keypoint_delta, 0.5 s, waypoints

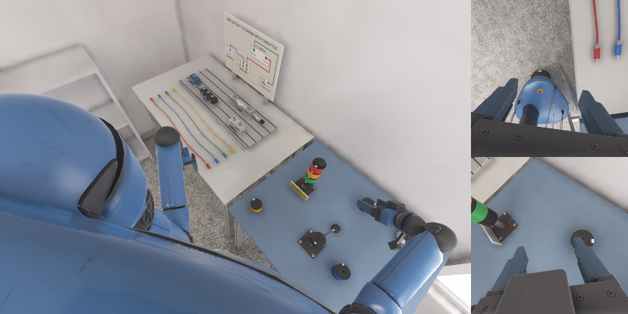R 501 737 271, -15 72 68, 99 14 8, 74. L -214 735 409, 0 100 3, 95 -1 31, 94. Base. Camera 866, 0 84 54, 100 0 0

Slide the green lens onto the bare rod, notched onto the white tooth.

R560529498498518477490482521 B500500500
